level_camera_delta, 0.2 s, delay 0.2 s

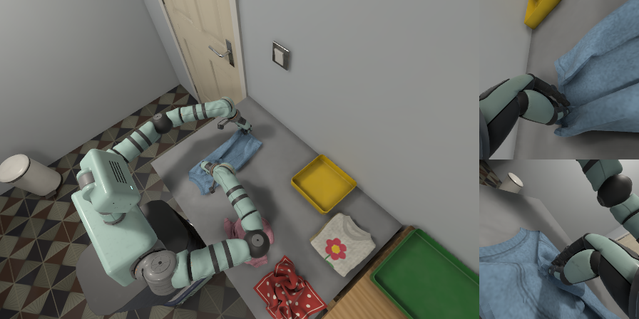R -258 955 460, -17 97 19, -72 -26 64, 0, tips 15 37 103, 16 49 106, 4 42 103. L -80 959 673, -9 98 15, -95 -13 27, 0, tips 14 -37 103, 21 -45 105, 2 -45 105. Base. Camera 983, -10 88 47, 99 11 0

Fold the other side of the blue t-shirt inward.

R500501501500500500500t501521489i501480491m500495497 L499500500t502477488i495516492m501507496 B500500500
